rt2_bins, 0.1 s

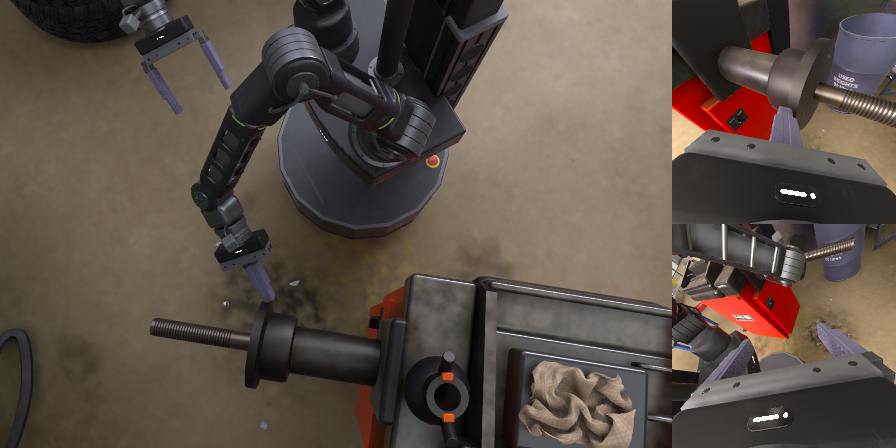R 398 -63 890, -6 80 -59, 95 -14 -29, 110. L 471 355 739, 2 86 -52, 94 -20 -30, 0. Camera 376 476 1831, -10 -17 -98, -88 47 1

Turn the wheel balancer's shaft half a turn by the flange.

0 128 128 128 128 128 128 0 132 133 137 126 130 128 255
